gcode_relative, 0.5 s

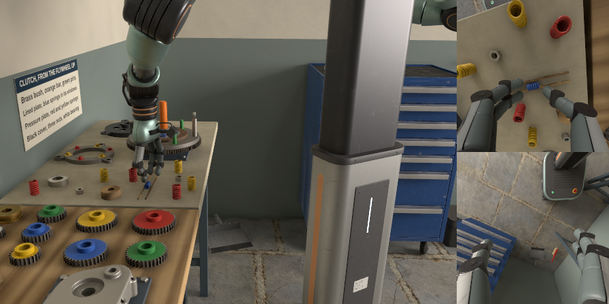R 301 -338 227, 0 0 -100, 0 100 0, 126, tips 0 -75 146, 12 74 147, -12 74 147. L 201 402 44, 2 -2 -100, -67 74 -3, 30, tips 0 24 145, 12 -23 147, -12 -23 147. Base. Camera -804 709 455, 83 -45 -32, -47 -88 1

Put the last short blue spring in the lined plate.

T2 G91 G1 X0.4 Y-0.5 Z-21.3 A0.0 B0.0 C-2.0 S28.3
T2 M100 (thumb) 0.0 -2.4 0.2
T2 M100 (index) 0.0 2.2 -0.1
T2 M100 (middle) 0.0 2.6 -0.5
